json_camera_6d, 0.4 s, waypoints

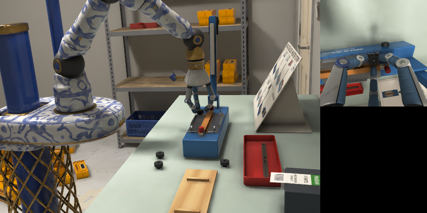R 143 4 1389, 11 94 33, 77 -29 57, 31, tips 0 -23 147, 20 11 147, -20 12 147. Base. Camera 1367, -7 -96 -28
{"arm": {"position": [0.143, 0.004, 1.389], "rotation": [-0.626, -0.190, 0.756, 0.771, -0.292, 0.565], "gripper": 0.031, "thumb": [0.000, -0.023, 0.147], "index": [0.020, 0.011, 0.147], "middle": [-0.020, 0.012, 0.147]}, "base": [0.000, 0.000, 0.000]}

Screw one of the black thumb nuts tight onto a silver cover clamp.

{"arm": {"position": [0.143, 0.005, 1.390], "rotation": [-0.991, 0.131, -0.032, -0.073, -0.325, 0.943], "gripper": 0.031, "thumb": [0.000, -0.023, 0.147], "index": [0.020, 0.011, 0.147], "middle": [-0.020, 0.011, 0.146]}, "base": [0.000, 0.000, 0.000]}
